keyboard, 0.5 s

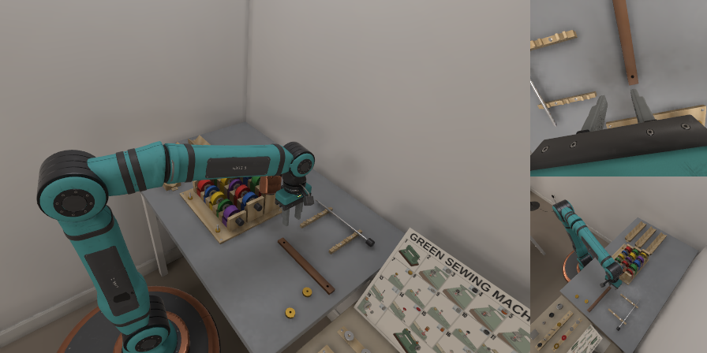R 132 721 726, 5 100 -7, -79 0 -61, 42. Camera 811, 4 61 79, 100 -6 0

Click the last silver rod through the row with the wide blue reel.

> d116 f10 s11 k1
